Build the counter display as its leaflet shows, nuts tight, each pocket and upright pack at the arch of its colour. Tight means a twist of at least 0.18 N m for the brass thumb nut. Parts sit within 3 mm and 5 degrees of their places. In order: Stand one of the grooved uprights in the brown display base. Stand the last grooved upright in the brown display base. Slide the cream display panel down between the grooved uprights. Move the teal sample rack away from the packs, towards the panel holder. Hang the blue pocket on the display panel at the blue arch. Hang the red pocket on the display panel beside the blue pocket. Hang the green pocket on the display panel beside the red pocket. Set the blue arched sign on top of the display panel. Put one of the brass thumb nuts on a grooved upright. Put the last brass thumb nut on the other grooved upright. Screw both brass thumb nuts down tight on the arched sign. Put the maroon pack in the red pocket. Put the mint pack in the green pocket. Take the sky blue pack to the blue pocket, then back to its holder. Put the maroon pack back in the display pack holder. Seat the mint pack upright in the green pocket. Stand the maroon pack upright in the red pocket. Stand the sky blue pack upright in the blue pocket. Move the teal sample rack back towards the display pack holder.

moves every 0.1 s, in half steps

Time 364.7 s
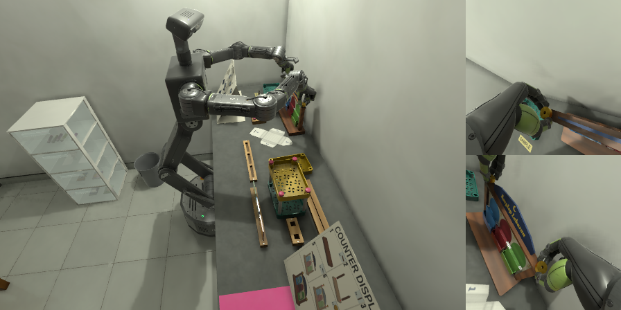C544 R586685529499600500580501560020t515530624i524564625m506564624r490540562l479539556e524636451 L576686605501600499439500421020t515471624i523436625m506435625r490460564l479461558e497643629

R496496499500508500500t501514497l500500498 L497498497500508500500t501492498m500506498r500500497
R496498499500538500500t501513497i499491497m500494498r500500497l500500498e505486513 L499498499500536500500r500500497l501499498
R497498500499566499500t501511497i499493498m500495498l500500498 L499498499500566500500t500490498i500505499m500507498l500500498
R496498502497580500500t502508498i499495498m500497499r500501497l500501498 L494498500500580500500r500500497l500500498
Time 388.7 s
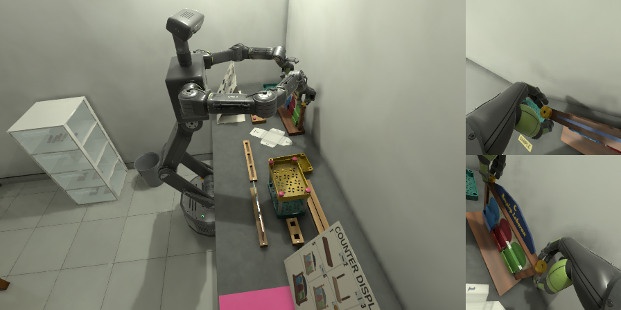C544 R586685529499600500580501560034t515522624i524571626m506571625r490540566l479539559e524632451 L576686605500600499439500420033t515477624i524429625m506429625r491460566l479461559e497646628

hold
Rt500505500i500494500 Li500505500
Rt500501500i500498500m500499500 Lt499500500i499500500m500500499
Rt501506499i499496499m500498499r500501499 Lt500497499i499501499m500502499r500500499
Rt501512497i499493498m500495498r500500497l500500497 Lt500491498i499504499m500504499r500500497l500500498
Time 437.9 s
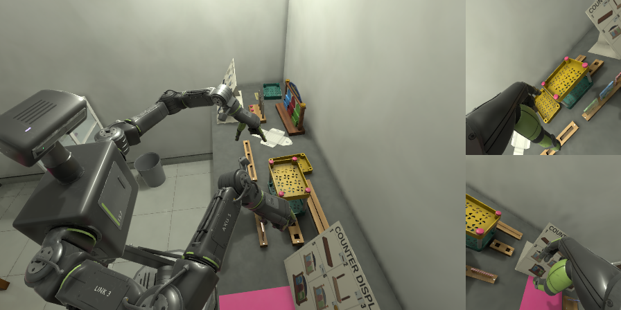C544 R521664336499600499600501494039t515520624i523574625m507574625r490540566l479539559e465618267 L508665434500600500401500515071t515512623i515394624m506457574r490460566l478461559e420638473

B475441501
B476443501
B477445501
B478449500
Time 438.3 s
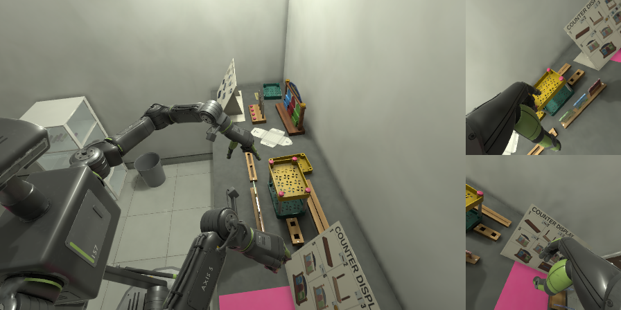C544 R513664310499600499600501494039t515520624i523574625m507574625r490540566l479539559e458618241 L500665408500600500401500514071t515512623i515394624m506457574r490460566l478461559e412638447

B480453500
B481456501
B483459501
B484462500
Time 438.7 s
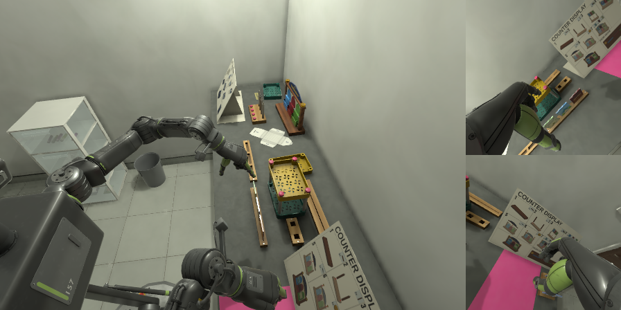C544 R507664289499600499600501495039t515520624i523574625m507574625r490540566l479539559e452618220 L494665387500600500401500514071t515512623i515394624m506457574r490460566l478461559e406638426

B486466500
B487470501
B489474501
B491478500
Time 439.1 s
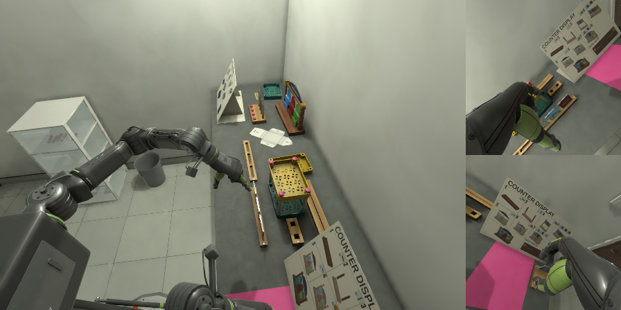C544 R503664275499600500600501495039t515520624i523574625m507574625r490540566l479539559e448618206 L489665373500600500401500514071t515512623i515394624m506457574r490460566l478461559e402638412

B493482500
B494487500
B496492500
B498496500
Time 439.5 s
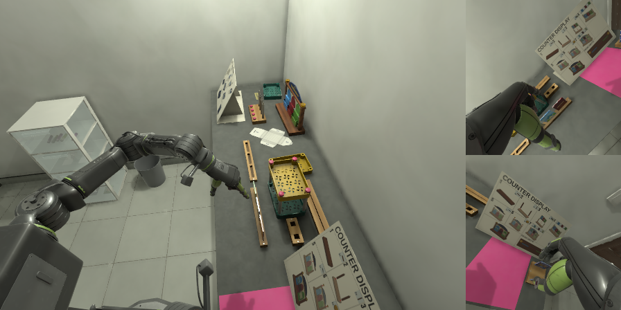C544 R501664269499600500600501495039t515520624i523574625m507574625r490540566l479539559e446618200 L488665367500600500401500514071t515512623i515394624m506457574r490460566l478461559e400638406

hold
hold
hold
hold
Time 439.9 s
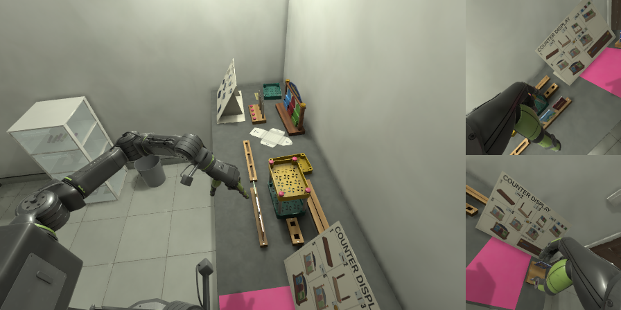C544 R501664269499600499600501495039t515520624i523574625m507574625r490540566l479539559e446618200 L488665367500600500401500514071t515512623i515394624m506457574r490460566l478461559e400638406

hold
Lt500498501i500502501
L500502497499496499500t500490502i500511502
L504506498497490497500
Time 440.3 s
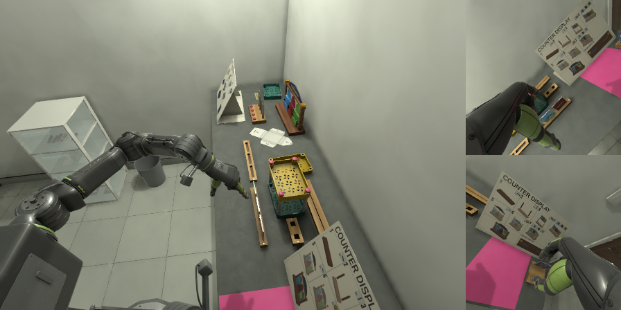C544 R501664269499600499600501495039t515520624i523574625m507574625r490540566l479539559e446618199 L488665367500600499401501513067t515510624i515397625m506457574r490460566l478461559e399638406

L508512500496480496500
L510518498494472494500t500498500
L513522498493468493500t500490501i500511501m500500498r500500498l501500499
L516524498491466492500t500498500i500504500m500499500r501500500l501500500
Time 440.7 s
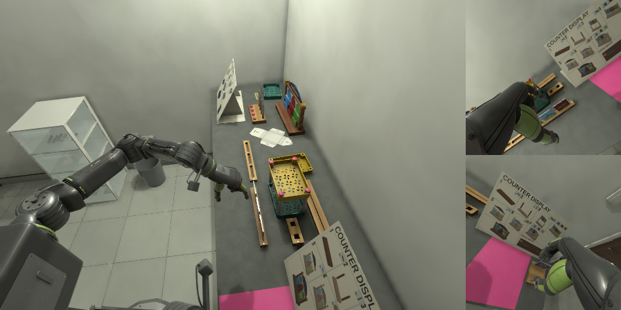C544 R501664269499600499600501495039t515520624i523574625m507574625r490540566l479539559e446618199 L490670367505600495400504494054t515501625i515407626m506457574r490460566l478461559e400640406

L516524498493466490500t500490501i500511501m500500498r500500498l501500498
L514526497494466492500t500505499i500493499m500500501r500500501l500500501
L514526497493466493500m500500501
L516524498491466492500
